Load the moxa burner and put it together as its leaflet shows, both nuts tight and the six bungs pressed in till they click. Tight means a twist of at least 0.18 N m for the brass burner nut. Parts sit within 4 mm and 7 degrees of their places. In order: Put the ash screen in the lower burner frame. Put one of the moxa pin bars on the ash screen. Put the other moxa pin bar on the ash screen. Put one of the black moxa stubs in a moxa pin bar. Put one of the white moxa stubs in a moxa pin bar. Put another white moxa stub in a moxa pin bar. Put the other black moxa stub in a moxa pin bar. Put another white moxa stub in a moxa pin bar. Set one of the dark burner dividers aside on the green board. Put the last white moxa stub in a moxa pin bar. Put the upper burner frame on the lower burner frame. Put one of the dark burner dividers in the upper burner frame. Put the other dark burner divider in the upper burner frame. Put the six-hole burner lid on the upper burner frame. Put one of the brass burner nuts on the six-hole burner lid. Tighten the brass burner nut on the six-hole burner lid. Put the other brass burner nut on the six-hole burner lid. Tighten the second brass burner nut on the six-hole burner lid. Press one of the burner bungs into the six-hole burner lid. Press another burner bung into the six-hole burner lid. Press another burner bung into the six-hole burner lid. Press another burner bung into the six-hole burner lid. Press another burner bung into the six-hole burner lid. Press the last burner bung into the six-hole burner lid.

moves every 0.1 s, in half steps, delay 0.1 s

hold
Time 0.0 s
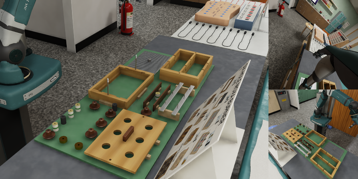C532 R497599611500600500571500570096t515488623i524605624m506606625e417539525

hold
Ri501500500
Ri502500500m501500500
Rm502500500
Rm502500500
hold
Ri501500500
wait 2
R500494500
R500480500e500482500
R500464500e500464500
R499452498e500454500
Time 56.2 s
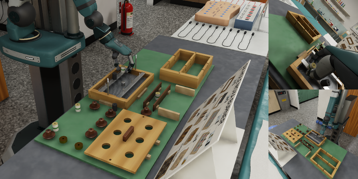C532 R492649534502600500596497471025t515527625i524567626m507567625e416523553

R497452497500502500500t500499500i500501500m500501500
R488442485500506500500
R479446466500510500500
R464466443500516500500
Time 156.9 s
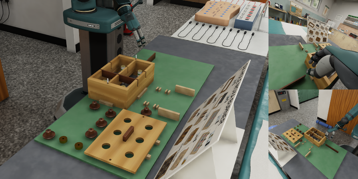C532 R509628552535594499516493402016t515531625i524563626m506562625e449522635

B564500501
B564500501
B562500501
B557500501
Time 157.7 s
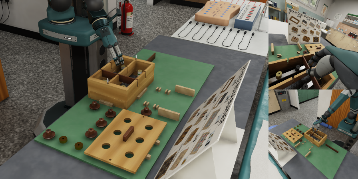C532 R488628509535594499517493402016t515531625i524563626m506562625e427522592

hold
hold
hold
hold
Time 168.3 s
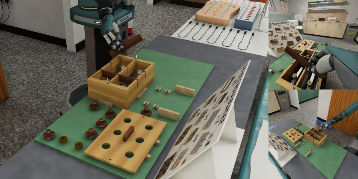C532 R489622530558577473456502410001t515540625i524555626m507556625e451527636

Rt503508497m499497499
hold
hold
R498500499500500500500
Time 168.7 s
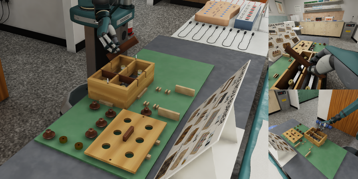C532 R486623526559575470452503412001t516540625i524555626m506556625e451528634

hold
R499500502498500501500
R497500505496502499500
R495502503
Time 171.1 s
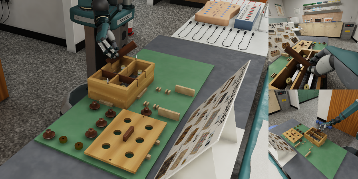C532 R485630527561572466451501413001t515540624i524555626m506556625e451530631

R513524494496502493500
R515520494497500495500
R513518494497500495500
R510512497
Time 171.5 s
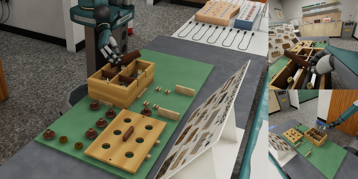C532 R488635526564568463450500414001t516540624i524555626m506556625e453534626

R506508500499500498500
R504504501
R501502498
R499502496
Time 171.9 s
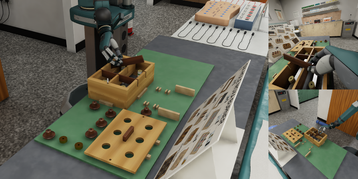C532 R490636525564567463450500414001t516540624i524555626m506556625e454535625

R498502494
hold
R500502500t500507498i498494498
R503502503
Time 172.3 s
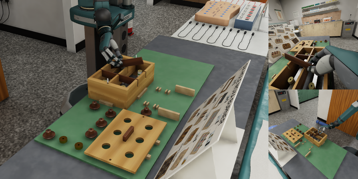C532 R489637524564567463450500414001t516540624i524555626m506556625e454536624

R505504505499500498500
R505506505
R505506503499500498500
R504508501
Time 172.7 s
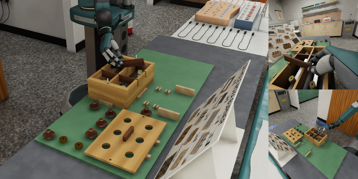C532 R490638525565566462450500414001t516540624i523555626m506557625e455536624

R504508501499500498500
R502508501
hold
R499504498
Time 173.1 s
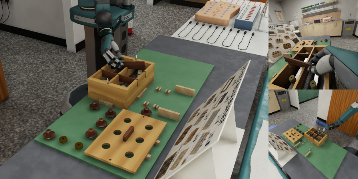C532 R491639525566565462449501414001t516540624i523555626m506557625e455537623

R498504494501500502500
R498502494
R498500494
R499500496
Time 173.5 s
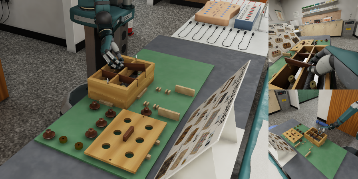C532 R491640524565566462450500414001t515539625i523555626m506556625e455538622

R500502500
R503502503
R503504505499500498500
hold
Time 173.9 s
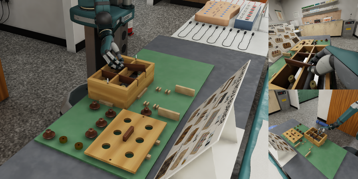C532 R491640524565566462450500414001t515539625i523555626m506556625e455538622

R502504499
hold
hold
hold
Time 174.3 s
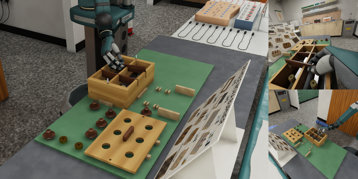C532 R491641524566565462450501414001t515539625i523555626m506556625e455538621

R500502500t499508498i500495498
R500506500501500502500
R500508500502500501500
R500508500
R502506499
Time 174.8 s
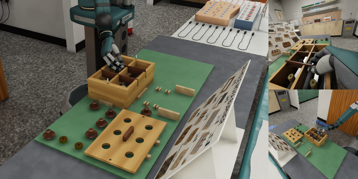C532 R491642524565566463450501414001t515539625i525554625m506556625e456539621

R502506499502500501500t500506498i499497499m500498500
R500504500t500502500i500499500m500499500
R500502500500500500500t500499500i500501500m500501500
Rt500497500i500503500m500503500
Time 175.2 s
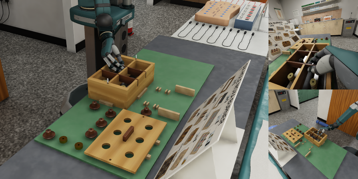C532 R491643524565567464450502414002t514539625i525555626m506556626e456539620

Rt500495500i500505500m500505500
Rt501493499i500506500m500506500
Rt501495500i499504500m500502500
Rt500498500
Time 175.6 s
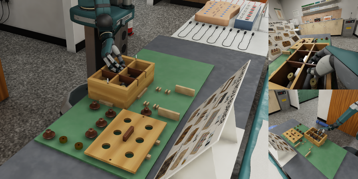C532 R491643524565567464450502414013t515533625i525560626m506562626e456540620

R498494501i499500500
R498474501
R501450502t500496500i500504500m500505500
R508436506501498502500t500494500i500506500m500506500
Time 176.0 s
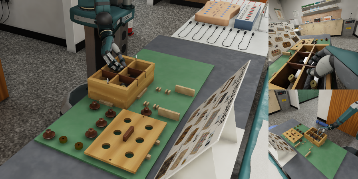C532 R491639524565567464450502414014t515532625i523561626m506561626e455538622

R516436512501494504500
R532456527501486510500
R551478542500480515500
R568490552501474518500
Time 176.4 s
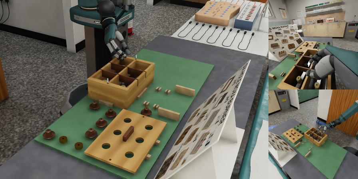C532 R496628528564570468456499410026t515526625i524567626m506567626e454532630

R574496559501470520500
R576498561501470520500
R577498562501468518500
R577498562499468519500
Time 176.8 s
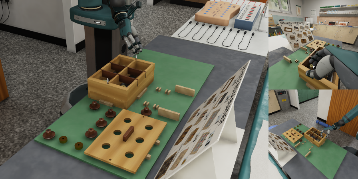C532 R511628541558579482477495403026t514526625i524567626m506567626e458529636

R574498561499468519500
R574498559498468517500
R576498561498468517500
R574498559498468517500
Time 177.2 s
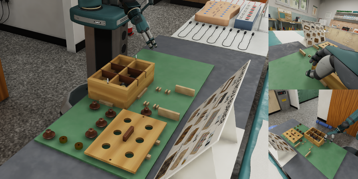C532 R526628554549587493501492400026t514526625i524567626m506567626e462527641

R569498556496470516500
R556498547497476511500
R540498535498482509500
R524498519
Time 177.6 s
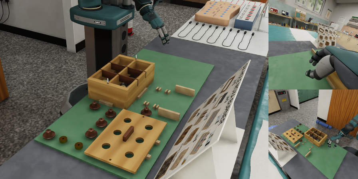C532 R538628565540592500522491403026t514526625i524567626m506567626e466527645

hold
R502500501500500500500
R501500502
hold
B503500500
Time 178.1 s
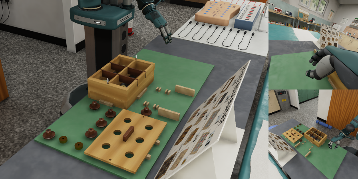C532 R540628566539592501525491404026t515526625i524567626m506567626e466527645

B508500500
B514500500
B521500500
B527500500
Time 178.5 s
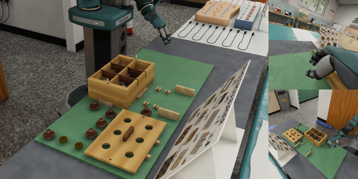C532 R538628563539592501525491404026t514526625i524567626m506567626e465527642

B532500500
B537500500
R500500500 B543500501
B548500501
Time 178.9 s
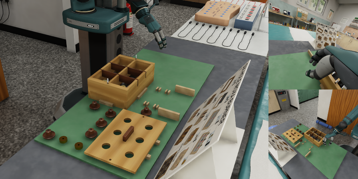C532 R532627550539592501525491404026t515526625i524567626m506567626e459527630

B552500500
B556500500
B560500501
B564500501
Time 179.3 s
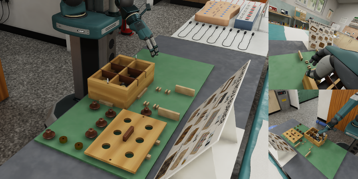C532 R521628529539592501525491404026t515526625i524567626m506567626e449527610

B566500500
B569500500
B571500501
B573500501
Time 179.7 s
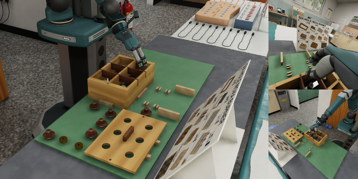C532 R508628503539592501525491404026t515526625i524567626m506567626e436527585

B573500501
B574500501
B574500501
B574500500
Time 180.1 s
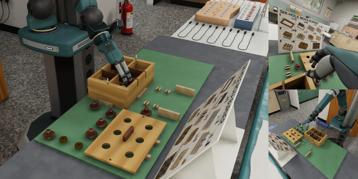C532 R495628475539592501525491404026t515526625i524567626m506567626e422527557

B573500500
B571500500
B569500501
B566500501
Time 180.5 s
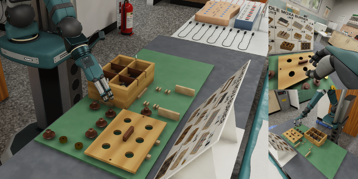C532 R481628447539592502525491404026t515526625i524567626m506567626e408527528

B563500501
B560500500
B556500500
B552500500
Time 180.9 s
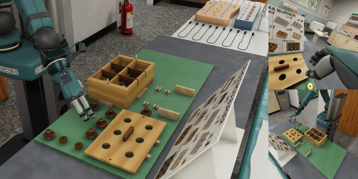C532 R469628422539592502526491404026t514526625i524567626m506567626e396527503

B548500501
B543500501
B538500500
B532500500
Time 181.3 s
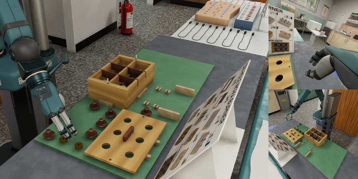C532 R460628405539592502526491404026t514526625i524567626m506567626e387527485

B526500500
B520500500
B515500500
B509500500
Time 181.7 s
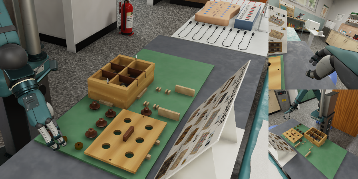C532 R456628395539592502526491404026t515526625i524567626m506567626e381527474

hold
hold
R516498514499492504500
R532500529498484509500
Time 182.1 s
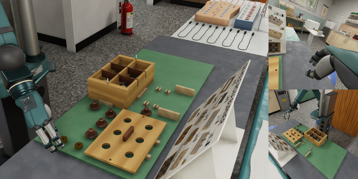C532 R455628394539592502526491404026t514526625i524567626m506567626e380527472

R550500541495476512500
R561498550493470514500
R567498557494468516500
R569498558494468516500
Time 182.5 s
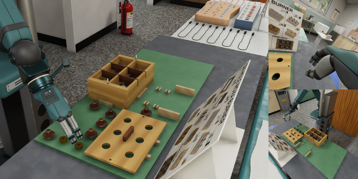C532 R466628403529596505545491411026t515526625i524567626m506567626e384527473

R569498558494466516500
R569500558493466514500
R570502560493468514500
R568506561493468514500
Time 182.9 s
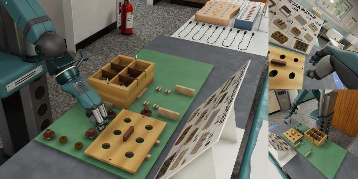C532 R480628415516599506567494426026t515526625i524567626m506567626e390529475

R568512561493466512500
R568522561493466512500
R565540557493470512500
R557556551494474510500
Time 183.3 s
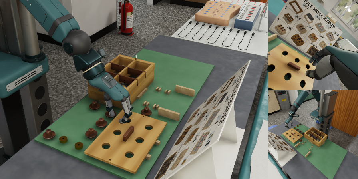C532 R494632427504600503583498445026t515526625i524567626m506567626e399534477

R536558534495482505500
R517548518
R506528507500498500500
R501510504
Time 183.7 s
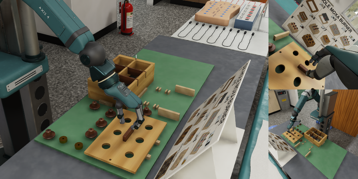C532 R500643433500600500589500454026t515526625i524567626m506567626e407541476

hold
hold
R499522498
R499542498498500499500
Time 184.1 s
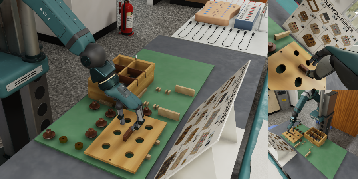C532 R500644433500600500589500454026t515526625i524567626m506567626e408541476

R499542498
R498528501
R498512501500500500500
hold
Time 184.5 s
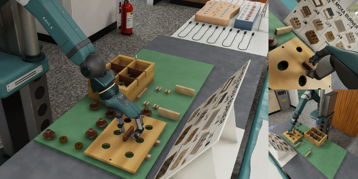C532 R500652433500600500589500455026t515526625i524567626m506567626e411544475

R500500500t501509500i500494500m500494500
hold
Rt500509499i500494499m500494499
Rt500507499i500494499m500494499
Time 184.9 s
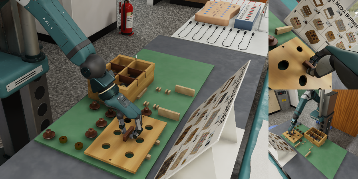C532 R500652433500600500589500455014t515533625i524562626m506562626e411545474

Rt500502500i500495500m500495500
Ri500498500m501500500
Rt501510497i499498499m500497498
Rt502521492i499494497m500493496
R500496500t503527488i498490495m499489494
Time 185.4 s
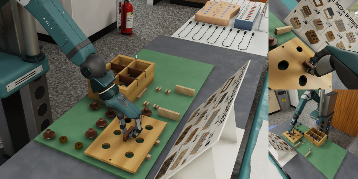C532 R500652433500600500589500455009t515535625i524559625m507560625e411545474

R498474501t503525489i498489496
R495446503i498487495m499487494
R482420509
R469408515
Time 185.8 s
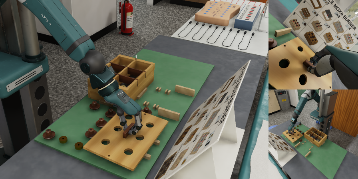C532 R500647433500600500589500455006t516538624i524560625m507559625e409542476

R448412524
R430428531
R417448539501502502500
R408466543
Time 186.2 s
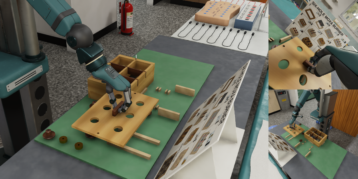C532 R489629438501600499589499455006t516538624i524559625m507559625e395530482

R406484544
R407494541501502502500
R424498535
R445500525
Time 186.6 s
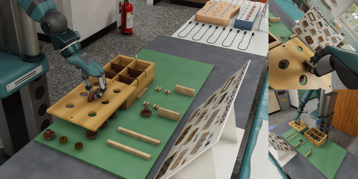C532 R470625447501600500589499454006t516538624i524559625m507559625e379521491

R471500514
hold
hold
hold
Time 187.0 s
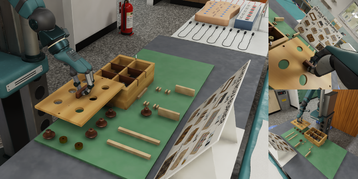C532 R462625451500600500589500453006t516538624i524559625m507559625e373519494

B498500500
B489500500
B476500500
B464500501
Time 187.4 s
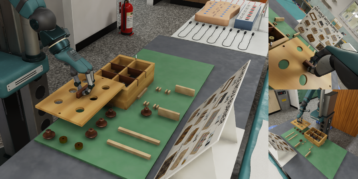C532 R463625452500600500589500453006t516538624i524559625m507559625e374519495

B454500501
B446500501
B440500500
B436500501
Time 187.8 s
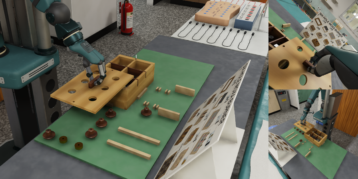C532 R472625469500600500589500454006t516538624i524559625m507559625e382519512

B436500501
B438500501
B442500500
B448500500
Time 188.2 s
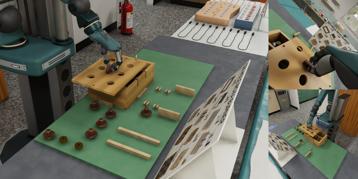C532 R484625494500600500589500454006t516538624i524559625m507559625e394519537

B458500501
B469500501
B482500500
hold
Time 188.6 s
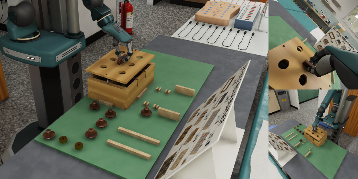C532 R492625512500600500589500454006t516538624i524559625m507559625e402519554

hold
R495504497499500496500 B500500500
R494506500497500495500
R494504502
